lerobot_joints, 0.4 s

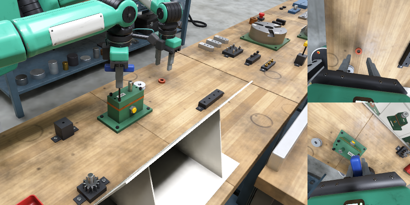R joints 104 2 -89 72 -78 95 -143, 607 96 165, 0 0 -100, 55 -83 0, 17. L joints 117 59 -120 93 103 -83 -74, 604 418 82, 0 0 -100, 97 -24 0, 50. Torso joints 533. Camera 985 -468 580, -34 74 -58, 88 46 7
{"right_j1.pos": 103.6, "right_j2.pos": 2.3, "right_j3.pos": -89.3, "right_j4.pos": 71.9, "right_j5.pos": -77.6, "right_j6.pos": 95.0, "right_j7.pos": -143.2, "right_grip.pos": 16, "left_j1.pos": 117.1, "left_j2.pos": 58.9, "left_j3.pos": -120.3, "left_j4.pos": 93.3, "left_j5.pos": 103.4, "left_j6.pos": -82.6, "left_j7.pos": -73.8, "left_grip.pos": 45, "t1.pos": 533.0}

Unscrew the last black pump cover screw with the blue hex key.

{"right_j1.pos": 104.7, "right_j2.pos": 2.2, "right_j3.pos": -89.4, "right_j4.pos": 71.3, "right_j5.pos": -76.6, "right_j6.pos": 95.5, "right_j7.pos": -147.0, "right_grip.pos": 0, "left_j1.pos": 117.1, "left_j2.pos": 59.0, "left_j3.pos": -120.3, "left_j4.pos": 93.4, "left_j5.pos": 103.4, "left_j6.pos": -82.6, "left_j7.pos": -73.8, "left_grip.pos": 45, "t1.pos": 533.6}
